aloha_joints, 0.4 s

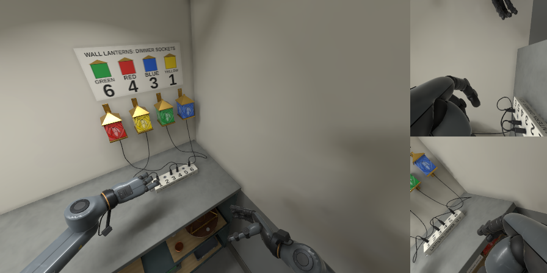R joints -27 43 -18 117 -95 21 -152, 391 -89 111, 11 93 -34, 94 -21 -26, 96, tips 17 -13 122, 29 106 123, 6 107 125, -18 107 121. L joints -19 48 -7 109 -55 24 44, 518 250 158, 83 -6 -56, -19 90 -39, 33, tips 17 -12 110, 27 -80 112, 6 -43 75, -13 -40 67. Torso joints 768. Base. Camera 138 3 678, 80 3 -59, 3 -100 0
[-0.328, 0.830, -0.129, 1.902, -0.963, 0.412, 0.775, 0.35, 0.017, -0.012, 0.110, 0.027, -0.080, 0.112, 0.006, -0.043, 0.075, -0.013, -0.040, 0.067, -0.467, 0.753, -0.322, 2.048, -1.662, 0.365, -2.655, 1.00, 0.017, -0.013, 0.122, 0.029, 0.106, 0.123, 0.006, 0.107, 0.125, -0.018, 0.107, 0.121, 0.768, 0.000, 0.000, 0.000]

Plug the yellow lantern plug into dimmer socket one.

done
